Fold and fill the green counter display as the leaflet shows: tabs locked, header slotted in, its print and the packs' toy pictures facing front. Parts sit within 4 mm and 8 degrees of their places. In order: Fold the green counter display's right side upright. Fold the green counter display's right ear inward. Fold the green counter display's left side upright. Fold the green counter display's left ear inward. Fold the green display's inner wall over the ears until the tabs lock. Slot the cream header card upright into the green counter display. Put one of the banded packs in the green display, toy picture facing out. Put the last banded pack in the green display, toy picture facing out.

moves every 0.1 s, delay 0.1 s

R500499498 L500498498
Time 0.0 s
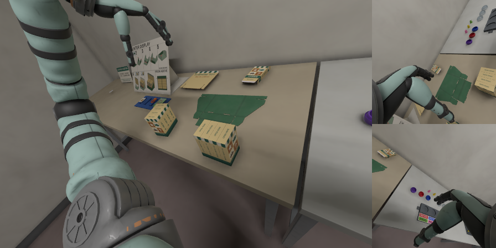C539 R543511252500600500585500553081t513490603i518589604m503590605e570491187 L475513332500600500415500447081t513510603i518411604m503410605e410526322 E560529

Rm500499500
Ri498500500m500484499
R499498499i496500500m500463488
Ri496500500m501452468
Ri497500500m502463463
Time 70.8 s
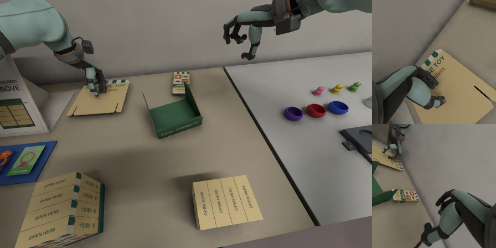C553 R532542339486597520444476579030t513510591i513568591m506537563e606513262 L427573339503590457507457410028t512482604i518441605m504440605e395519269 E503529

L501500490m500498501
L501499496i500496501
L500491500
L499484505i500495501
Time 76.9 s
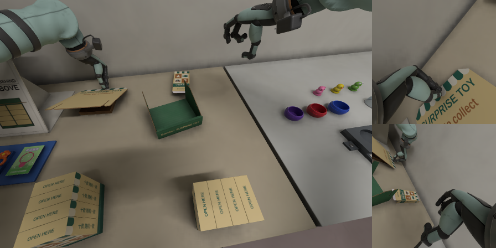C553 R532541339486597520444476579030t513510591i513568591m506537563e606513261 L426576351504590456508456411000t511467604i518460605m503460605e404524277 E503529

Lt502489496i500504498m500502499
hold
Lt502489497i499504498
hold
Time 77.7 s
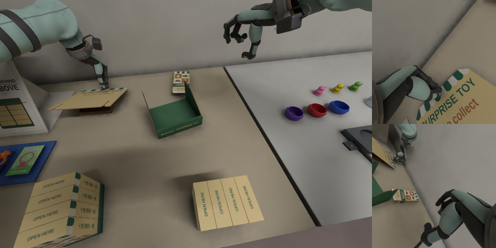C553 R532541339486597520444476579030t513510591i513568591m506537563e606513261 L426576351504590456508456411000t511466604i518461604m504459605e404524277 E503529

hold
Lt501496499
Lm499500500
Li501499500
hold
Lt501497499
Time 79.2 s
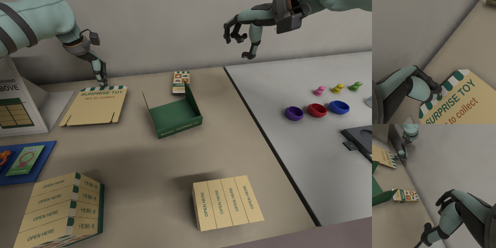C553 R532541339486597520444476579030t513510591i513568591m506537563e606513261 L426573351504590456508456411000t511467604i518460605m503459605e405522277 E503529

L500486499t500511500i502485502m499487501
L501485498t500517500i501479501m500484501
L501486498i501482500m501489499e508495503
L500490498t501509500i499489499m501490500
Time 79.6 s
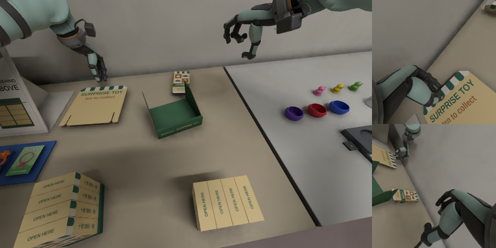C553 R532542339486597520444476579030t513510591i513568591m506537563e606513261 L426568351504590456508456411019t511478604i520446606m503447606e405521277 E503529

L500493498t501503500
Lm500496500
Li499500500
hold
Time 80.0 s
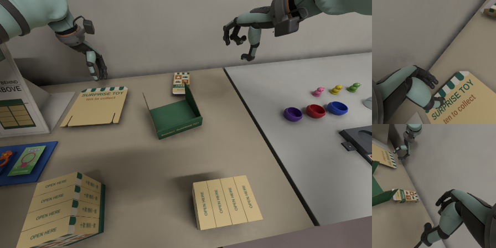C553 R532542339486597520444476579030t513510591i513568591m506537563e606514262 L426566352504590456508456411031t512483604i519438606m504440605e406520277 E503529

Lt501499501i499501500
hold
Lt501499500
L501504498500501500500
L501513497
L501518497
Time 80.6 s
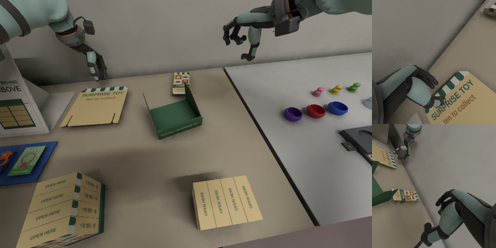C553 R532542339486597520444476579030t513510591i513568591m506537563e606514262 L426567351503590456507456411030t513482604i518439606m504440605e406520278 E503529

L500517498
L500513497
L501509496
L501504493
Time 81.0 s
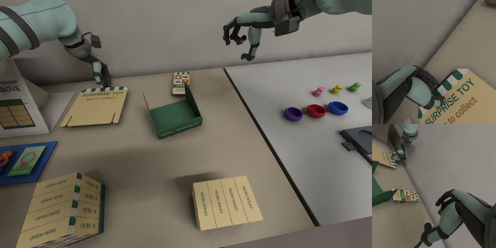C553 R532542339486597520444476579030t513510591i513568591m506537563e606513262 L426575351503590456507456411030t513482604i518439606m504440605e404523277 E503529

L501500490
L501499490
hold
L500499498500501500500
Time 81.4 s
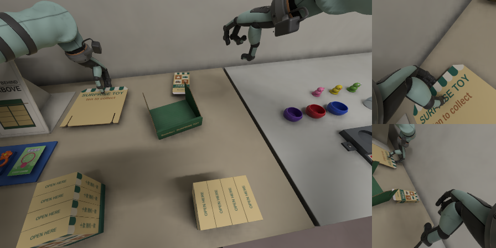C553 R532542339486597520444476579030t513510591i513568591m506537563e606514262 L426577348503590456507456410030t513482604i518440606m504440605e401523275 E503529

Lt500498500i500504499m500502500
Lt500496500i500506500m500505500
hold
Lt500496500i500504500m500505500
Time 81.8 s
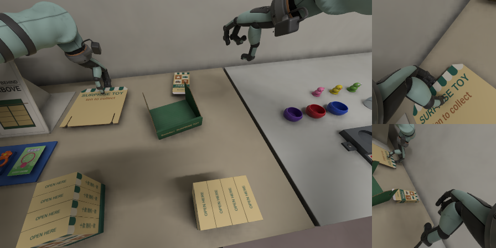C553 R532542339486597520444476579030t513510591i513568591m506537563e606514262 L426577348503590456506456410026t513480604i518443605m504441605e401523275 E503529

Lt500496500i500506500m500505500
Lm500505500
Lt500496500i500501500m500505500
Lt500496500m500505500
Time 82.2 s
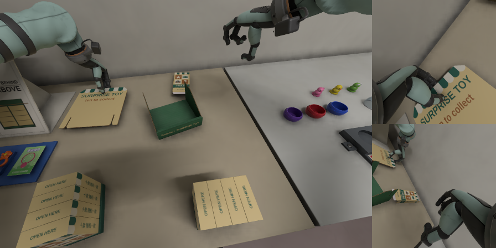C553 R532542339486597520444476579030t513510591i513568591m506537563e606514262 L426577348503590456506456410017t513477604i518448606m504448605e401523275 E503529

Lt500495500m500505500
Lt500494500m500500499
Lt500493499m500499499
Lt500492499
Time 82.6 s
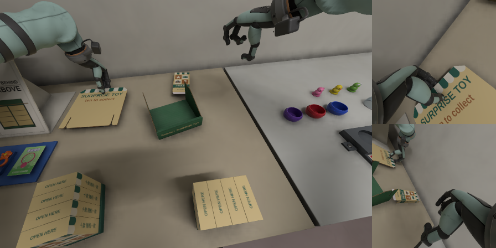C553 R532542339486597520444476579030t513510591i513568591m506537563e606514262 L426577348503590456506456410015t513476605i518447606m503450606e401523275 E503529

Lt500492499
hold
Lt500492499
Lt500491499i500502499
Lt500490499
Lt500493498i500504499
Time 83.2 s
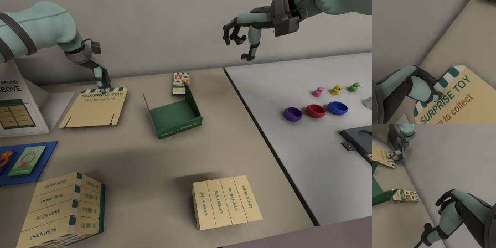C553 R532542339486597520444476579030t513510591i513568591m506537563e606514262 L426577348503590456506456411014t513473606i518445606m503447606e401523275 E503529

Lt501489496i500507498m500504498
Lt501485495i500510498m500506498
Lt501484494i499510497
Lt501485495
hold
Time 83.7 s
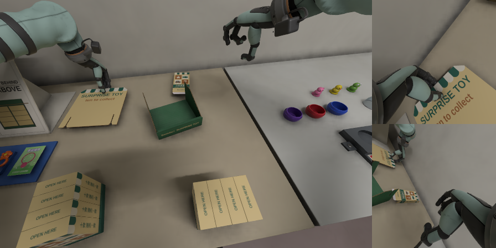C553 R532542339486597520444476579030t513510591i513568591m506537563e606514262 L426577348503589455506455411011t512470605i518445606m503447606e401523276 E503529

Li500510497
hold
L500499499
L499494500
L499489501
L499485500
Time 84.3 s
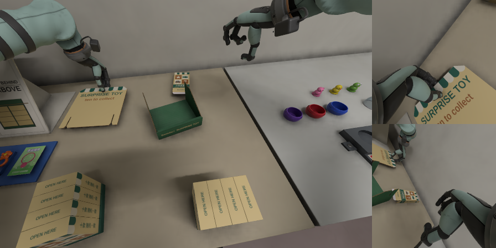C553 R532542339486597520444476579030t513510591i513568591m506537563e606514262 L426575348503589455506455411008t512468605i518446606m503448606e402523276 E503529

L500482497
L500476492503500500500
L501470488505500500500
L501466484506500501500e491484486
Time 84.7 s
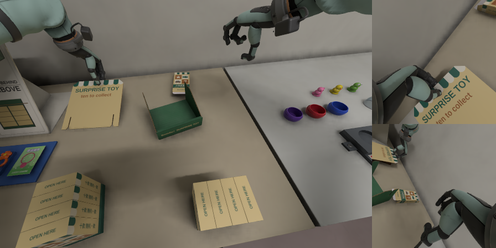C553 R532542339486597520444476579030t513510591i513568591m506537563e606513262 L426567346503591458506458410002t513464603i518450605m503450605e401520274 E503529

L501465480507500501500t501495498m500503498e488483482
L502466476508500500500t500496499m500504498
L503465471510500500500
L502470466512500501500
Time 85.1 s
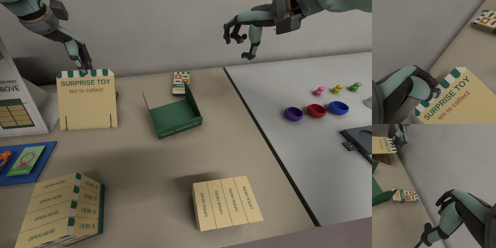C553 R532542339486597520444476579030t513510591i513568591m506537563e606513262 L426552338502595469506469405000t513462603i518451604m503450605e394512264 E503529

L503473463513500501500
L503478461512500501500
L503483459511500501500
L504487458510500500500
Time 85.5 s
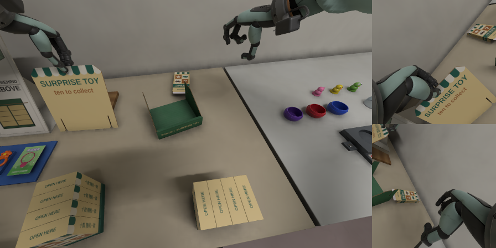C553 R532542339486597520444476579030t513510591i513568591m506537563e606513262 L427542322500599489507489401000t513462603i518451604m503451604e383511249 E503529

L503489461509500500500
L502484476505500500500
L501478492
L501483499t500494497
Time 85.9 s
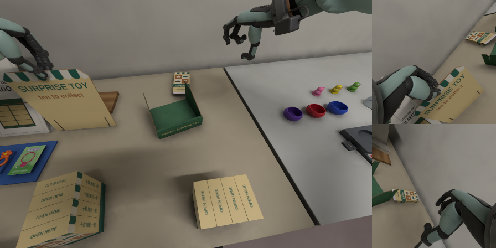C553 R532542339486597520444476579030t513510591i513568591m506537563e606514262 L428536310500600500507500400000t513463603i518452604m503452604e377514238 E503529

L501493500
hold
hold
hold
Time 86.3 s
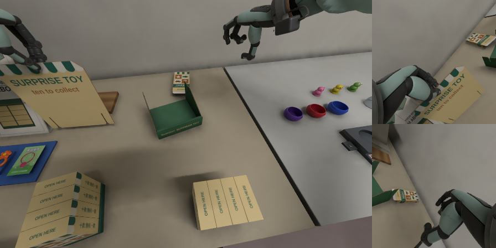C553 R532542339486597520444476579030t513510591i513568591m506537563e606513262 L428533310500600500507499400000t513462603i518452604m503452604e377512238 E503529

hold
L515483502501498501500t500493497i500505498
L528468506502496501500t500490496i500507498m501503499
L534464508502495500500m501504499
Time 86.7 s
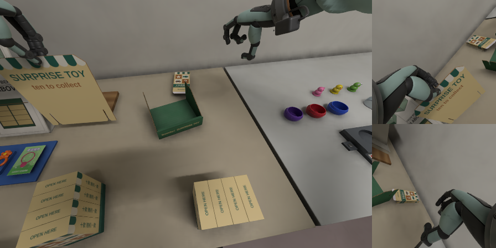C553 R532542339486597520444476579030t513510591i513568591m506537563e606514262 L432528311500600500509500400000t513462603i518452604m503452604e379511241 E503529

L534464508502495500500
L533464507502495500500m500504498e531479526
L532464507503496500500t501489496e532481524
L532465508503496500500e535481522
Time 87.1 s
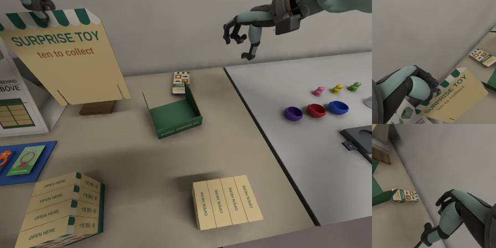C553 R532542339486597520444476579030t513510591i513568591m506537563e606513262 L447513315500600503516503401000t512462603i518453604m504452604e391500251 E503529

L533466507502495500500e538482521
L537472508502495500500
L541480510503495501500
L543490510503495501500i499507497
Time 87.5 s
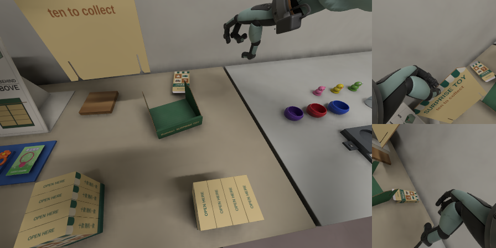C553 R532541339486597520444476579030t513510591i513568591m506537563e606513262 L462499319499600505524505403000t513462603i518452604m504452604e407491259 E503529

L544499511503495500500
L542510511503495500500
L538521509502495500500
L527531506502496500500
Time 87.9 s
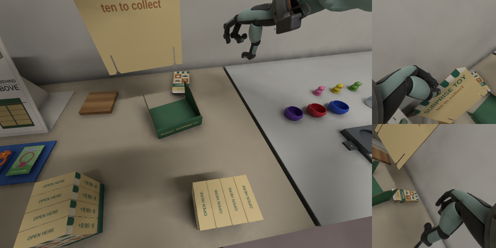C553 R532542339486597520444476579030t513510591i513568591m506537563e605513262 L481502324497600508531509405000t513462603i518452604m504452604e425486264 E503529

L515535503502496500500
L506523500
L501508499
L499500498501500500500
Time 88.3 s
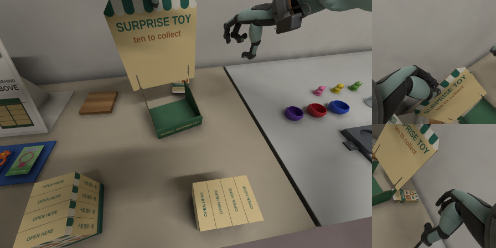C553 R532541339486597520444476579030t513510591i513568591m506537563e605513261 L488513326497599510536511407000t513462603i518452604m504452604e431488268 E503529

hold
hold
hold
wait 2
L498499499
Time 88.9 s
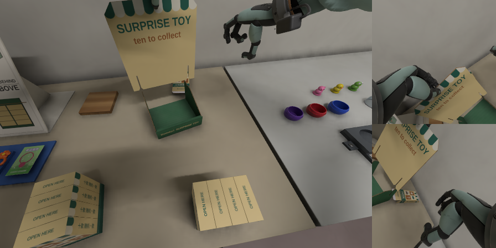C553 R532542339486597520444476579030t513510591i513568591m506537563e605513262 L488514326496599511536512407000t513462603i518452604m504452604e430488268 E503529

hold
hold
hold
L499504498501498499500
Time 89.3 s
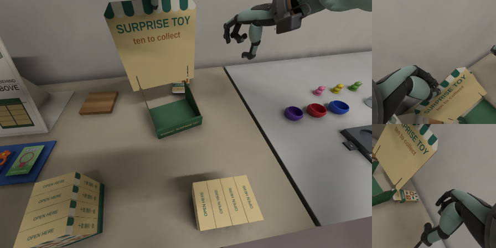C553 R532541339486597520444476579030t513510591i513568591m506537563e605513262 L487514326496599511536512407000t513462603i518452604m504452604e430488268 E503529

L498509497502497499500
L497510498501497500500
L498509498
L499509498
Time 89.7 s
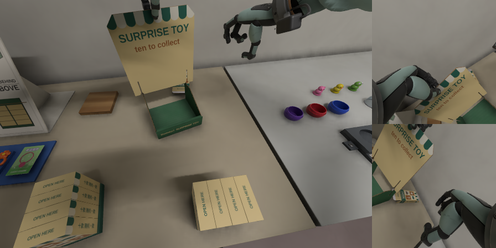C553 R532541339486597520444476579030t513510591i513568591m506537563e605513262 L487518326496599512539513409000t513462603i518452604m504452604e429489268 E503529

L500509499
L500511499
L500513499501500500500
L500512499
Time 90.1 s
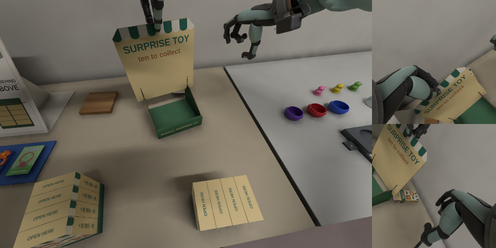C553 R532541339486597520444476579030t513510591i513568591m506537563e605513262 L487523326496599513539513409000t513462603i518452604m504452604e429490269 E503529

L500509499
hold
hold
hold
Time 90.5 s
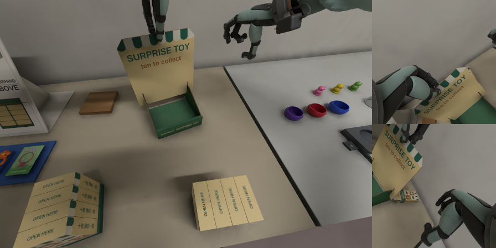C553 R532541339486597520444476579030t513510591i513568591m506537563e605513262 L487527326496599513539513409000t513462603i518452604m504452604e428491270 E503529

L499500499
L499503499
L499505499
L499506499
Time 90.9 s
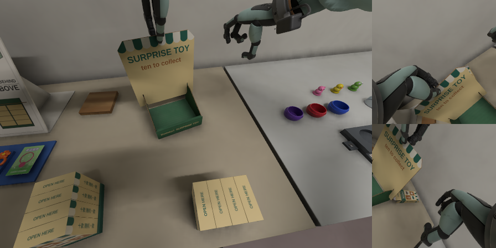C553 R532541339486597520444476579030t513510591i513568591m506537563e605513262 L487528326496599513539514409000t513462603i518452604m504452604e428491270 E503529

L500508499499499500500e501508507
L500509499
L500512499500500500500
L500514499
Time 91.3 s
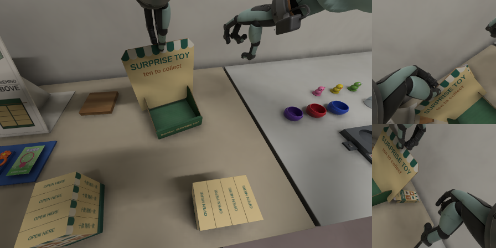C553 R532542339486597520444476579030t513510591i513568591m506537563e605513262 L487533326496599512540513409000t513462603i518452604m504452604e428493272 E503529

L500511499
L500508499
L499504499
hold
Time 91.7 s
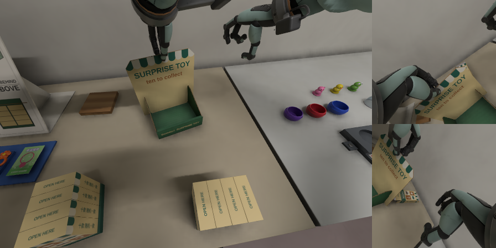C553 R532542339486597520444476579030t513510591i513568591m506537563e605513262 L487538326496599513540513409000t513462603i518452604m504452604e427495273 E503529

hold
Lt500494498i500504499m500502500
Lt500501500i500501500m500501500
Li500499500m500499500
Lt500502500i500498500m500498500
Lt500502500i500497500m500497500
Lt500503500i500497500m500497500
Lt500511500i500493500m500493500
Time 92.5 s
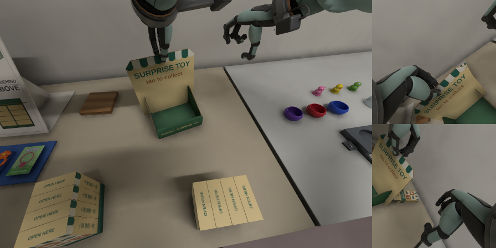C553 R532542339486597520444476579030t513510591i513568591m506537563e605513262 L487538326496599512540513409002t512464603i518450605m504449605e427496274 E503529

Lt500511501m500495501
Lt500510501i500496501
Lm500499500
hold
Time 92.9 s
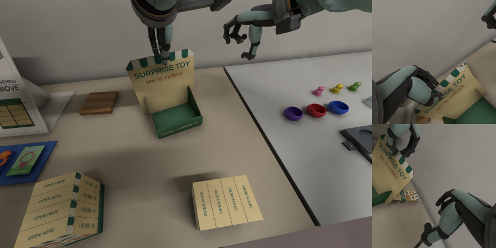C553 R532542339486597520444476579030t513510591i513568591m506537563e605513262 L487538326496599512540513409018t512475604i518444605m503444605e427496274 E503529

L500498499t500502500
hold
hold
L499493498t500505500i500496500m500496500
L499485498
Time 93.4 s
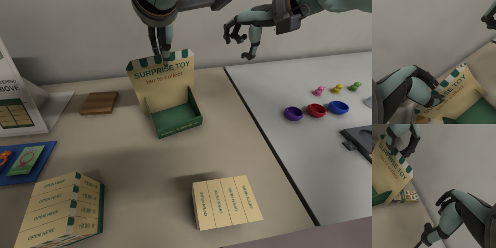C553 R532542339486597520444476579030t513510591i513568591m506537563e605513262 L487538326496599512540513409022t512478604i518443605m503443605e427496274 E503529

L499477499
L500472499
L488476495500502500500
L467486489498505499500
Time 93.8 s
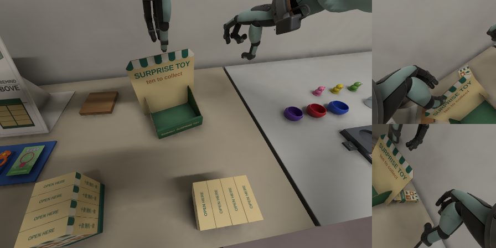C553 R532542339486597520444476579030t513510591i513568591m506537563e605513262 L487528326496599512539513409030t512482604i518440606m503440605e428492271 E503529

L451493486497508499500
L446495485497508499500
L450500485497508499500
L455507485496508500500
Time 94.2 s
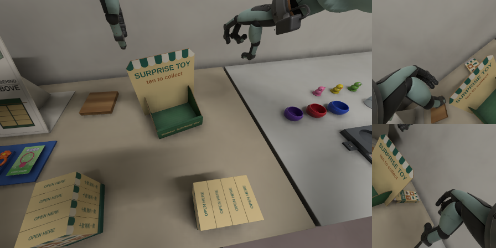C553 R532542339486597520444476579030t513510591i513568591m506537563e606513262 L467525320499600509529509405030t512482604i518439606m503440605e409495265 E503529

L460519487496506501500
L466532490497505500500
L469540491498505500500
L470541490498505500500
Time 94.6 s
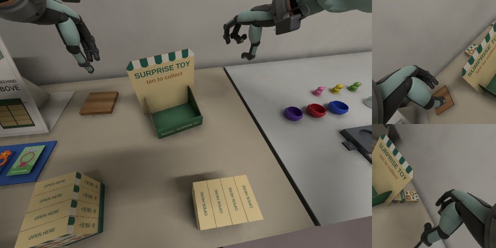C553 R532542339486597520444476579030t513510591i513568591m506537563e606513262 L450537316500600505520505402030t512482604i518439606m503440605e391505256 E503529

L471542490497504500500
L471541490498504500500
L471541490498505500500
L471541491498505500500
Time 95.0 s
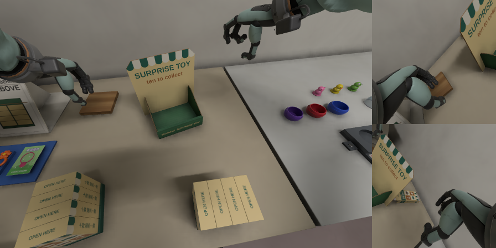C553 R532542339486597520444476579030t513510591i513568591m506537563e606513262 L437556312500600502512502401030t512482604i518439606m503440605e379516246 E503529

L477539494498503500500
L488534499499502500500
L497527501
L500520501
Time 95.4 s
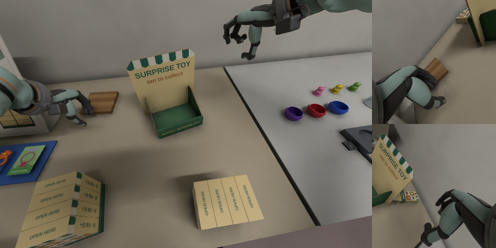C553 R532542339486597520444476579030t513510591i513568591m506537563e606513262 L429573310501600500508500400030t512482604i518439606m503440605e374521237 E503529

L500512502
L500504506
L500500510
L500498512
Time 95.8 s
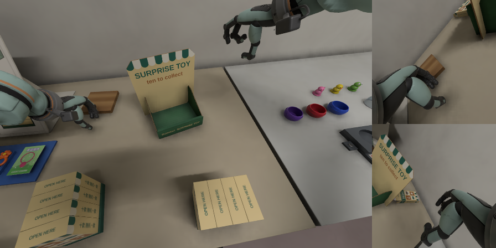C553 R532542339486597520444476579030t513510591i513568591m506537563e606513262 L429578313501600500508500400030t512482604i518439606m503440605e374522239 E503529

L500498513
L499498513
L499498513
L499498513
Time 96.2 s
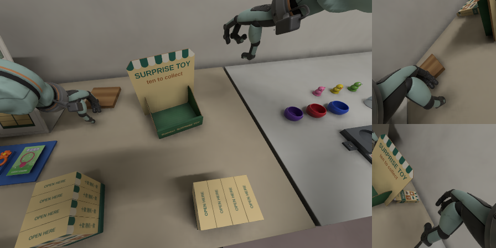C553 R532542339486597520444476579030t513510591i513568591m506537563e606513262 L428578319501600500508500400030t512482604i518439606m503440605e375522243 E503529

L499498509
L500498504
hold
hold
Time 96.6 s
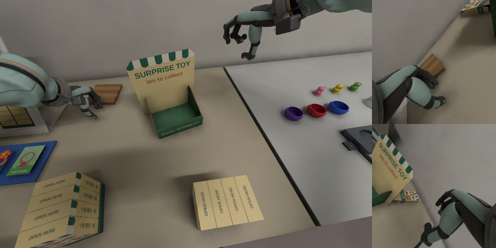C553 R532542339486597520444476579030t513510591i513568591m506537563e606513262 L428578322500600500508500400030t512482604i518439606m503440605e377523246 E503529

hold
hold
hold
L502498499
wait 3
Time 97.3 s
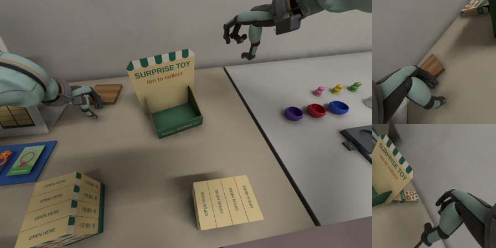C553 R532542339486597520444476579030t513510591i513568591m506537563e606513262 L428578322501600500508500400030t512482604i518439606m503440605e377523246 E503529

L500491495
L501482492
L501471491
L502465491500501501500t501503500i500497500m500497500
